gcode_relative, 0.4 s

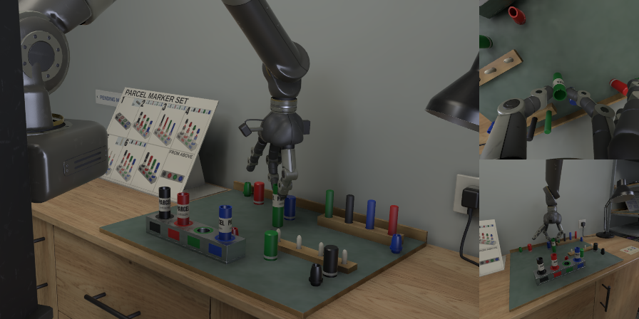R 620 -260 112, 5 3 -100, 82 57 5, 20, tips 0 -22 176, 30 122 159, 0 22 177, -30 123 159. Base. Camera -653 -564 480, 93 29 -23, 31 -95 2

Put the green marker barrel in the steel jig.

G91 G1 X-8.0 Y4.3 Z13.0 A0.0 B0.0 C0.0 S4.5
M100 (thumb) 0.0 5.1 -2.2
M100 (index) 0.0 -8.2 6.0
M100 (middle) 0.0 -8.3 -4.3
M100 (ring) 0.0 -8.1 6.4
